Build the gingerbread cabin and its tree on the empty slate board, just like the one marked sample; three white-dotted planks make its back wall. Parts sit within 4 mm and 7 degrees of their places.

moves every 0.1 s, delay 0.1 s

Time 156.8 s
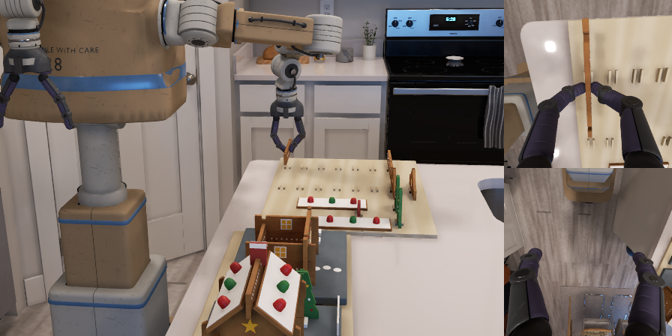C518 R389579578500600500599500485126t500426646i500574647e344499609 L525633711502599514599500484002t500510646i500491646e541548656

L509471475500517500500
L512472463500523501500
L515475453499529501500
L514480447499532501500
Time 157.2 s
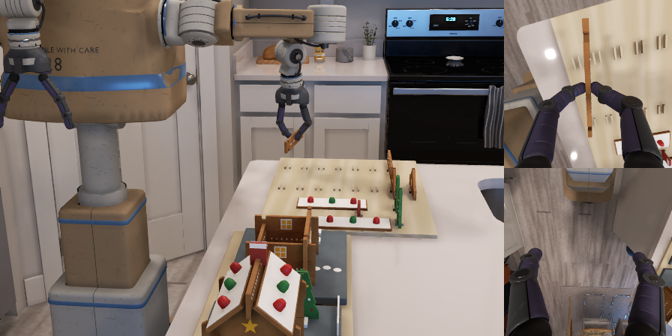C518 R389579578500600500599500485126t500426646i500574647e344499609 L529621700506599514592500461002t500510646i500491646e542539644

L512483442499533500500e482461448
L509485441499532500500e475460449
L508486439500533501500
L505489438500533501500
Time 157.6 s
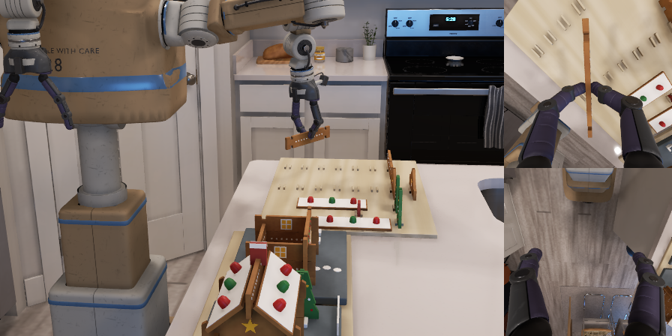C518 R389579578500600500599500485126t500426646i500574647e344500609 L536614675511599509562500422002t500510646i500491646e535524621

L502491437499532500500
L499492436500533500500
L496493435500533501500
L493493435499532501500
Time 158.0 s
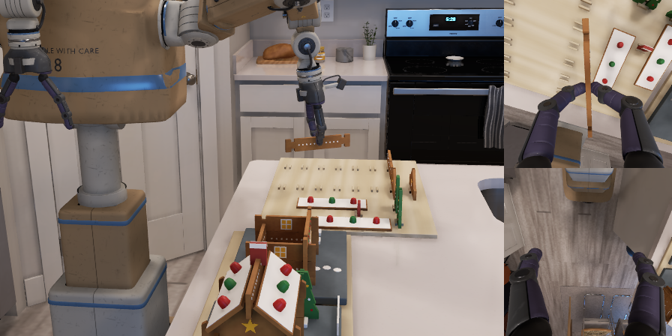C518 R389579578500600500599500485126t500426646i500574647e344499609 L539610646514599504516502401002t500510646i500491646e517514599

L490494434499533500500
L486495433499533500500
L483496434499533500500
L480497436499532500500
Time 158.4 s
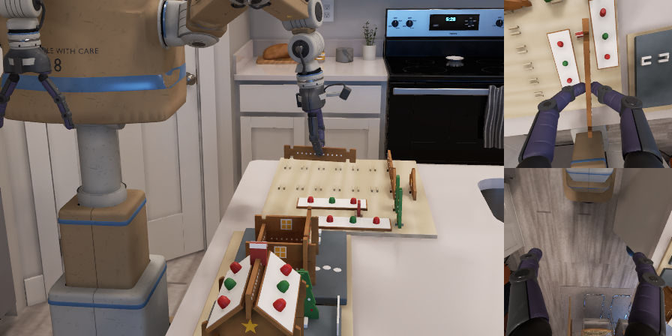C518 R389579578500600500599500485126t500426646i500574647e344499609 L536608616513599497466502406002t500510646i500491646e494511586

L477497437499532500500
L474498439500532500500
L471499440499533500500
L467500441499533500500e471504499
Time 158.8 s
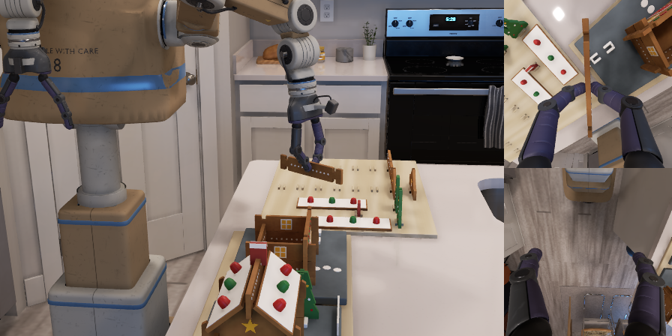C518 R389579578500600500599500485126t500426646i500574647e344499609 L527608586510599492425502434002t500510646i500491646e474513580

L465500443499533500500
L464501448499531500500
L464503452498529500500
L467505460498526500500
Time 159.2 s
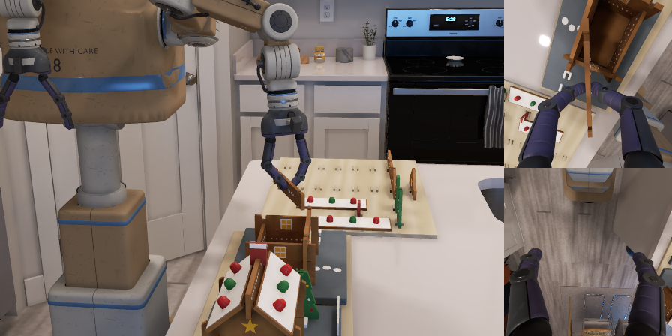C518 R389579578500600500599500485126t500426646i500574647e344499609 L513609560505599488402502478002t500510646i500491646e462516579

L473506471499521500500
L480507480499515500500
L488506489499509500500
L495503496
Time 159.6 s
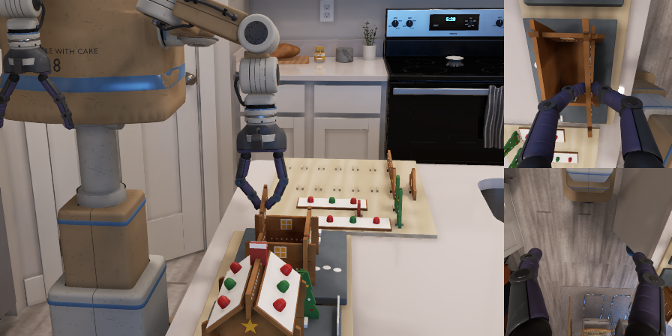C518 R389579578500600500599500485126t500426646i500574647e345499609 L501613545501599487401502511002t500510646i500491646e458520578

hold
L500498502499500500500
hold
hold
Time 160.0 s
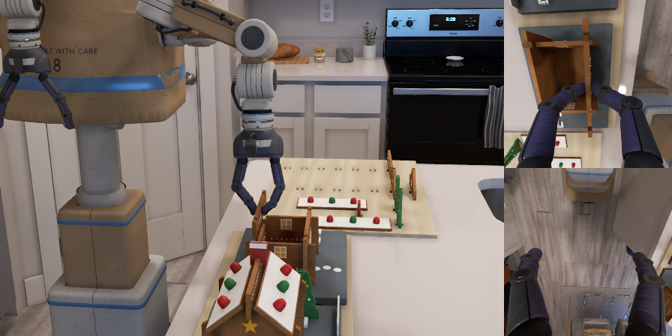C518 R389579578500600500599500485126t500426646i500574647e345499609 L500614543500599486401502514002t500510646i500491646e458522578

hold
hold
hold
L499497502
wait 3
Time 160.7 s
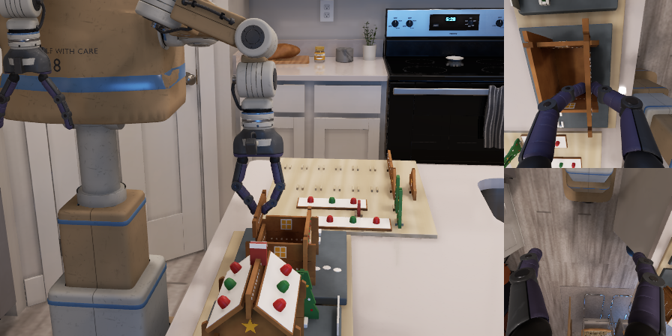C518 R389579578500600500599500485126t500426646i500574647e345499609 L500614543500599486401502514002t500510646i500491646e457521578

L499501502500500501500
L499504502
L499505502
L499505502
L499504502
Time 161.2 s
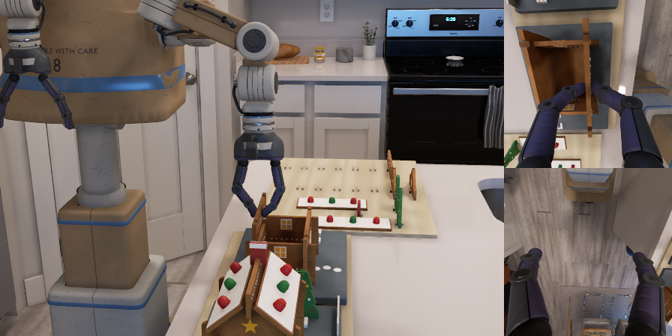C518 R389579578500600500599500485126t500426646i500574647e345499609 L500616544499599486401501514002t500510646i500491646e458523578

L499504502
L499504502
L499505502e504501499
L499504502e504501499
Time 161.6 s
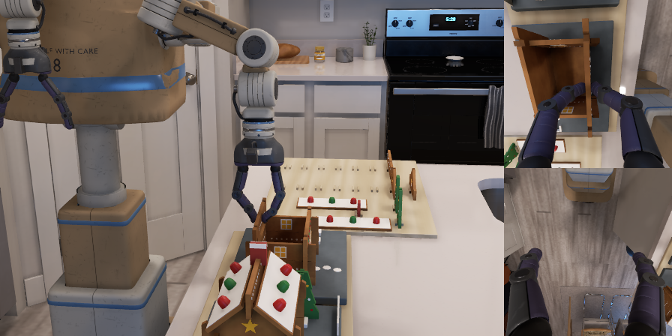C518 R389579578500600500599500485126t500426646i500574647e345499609 L500618544499599486401501514002t500510646i500491646e458524577

L499504502
L499504502
L499504502
hold
